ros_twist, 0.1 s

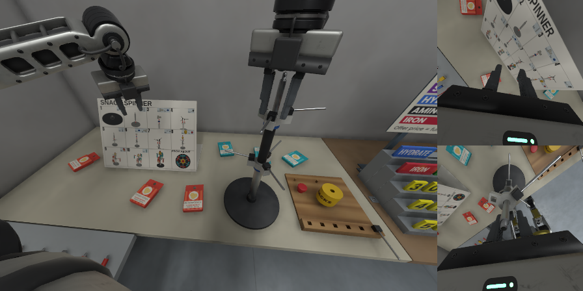R 400 17 379, 0 0 -100, -17 -99 0, 29. L 424 427 303, 21 36 -91, 87 -50 0, 36. Base. Head 20 40. Camera 120 29 506, 72 26 -64, 34 -94 0

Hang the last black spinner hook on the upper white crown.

right_twist: {linear: {x: -0.020, y: -0.043, z: 0.154}, angular: {x: 0.00, y: 0.00, z: 0.04}}
right_gripper: {position: 0.029}
left_twist: {linear: {x: 0.000, y: 0.000, z: 0.000}, angular: {x: 0.00, y: 0.00, z: 0.00}}
left_gripper: {position: 0.036}
cmd_vel: {linear: {x: 0.000, y: 0.000}, angular: {z: 0.00}}
head: {pan: 0.00, tilt: 0.00}
